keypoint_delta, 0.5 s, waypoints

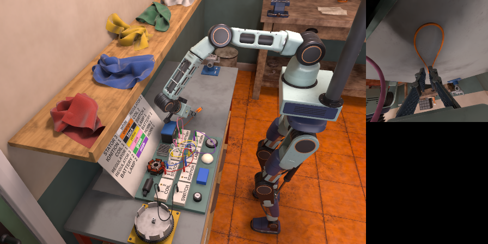R 19 890 1084, 44 70 57, -79 0 61, 12. Base. Camera 1721, -2 66 75, 100 3 0

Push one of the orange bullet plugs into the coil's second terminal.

R502510504
